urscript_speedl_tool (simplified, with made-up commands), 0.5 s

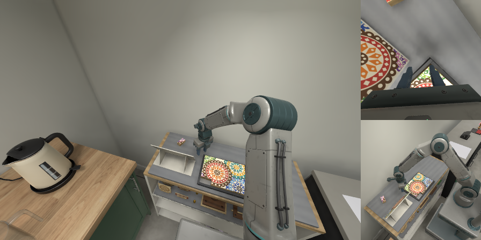R 133 665 518, 0 100 0, 86 0 51, 41. Base. Camera 1555, 0 62 78, 100 0 0

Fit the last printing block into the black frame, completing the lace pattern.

speedl(in_tool([0.240, -0.080, -0.011, 0.00, 0.00, 1.72]), a=5)
rq_move(160)
set_base([0.000, 0.000, 0.000])
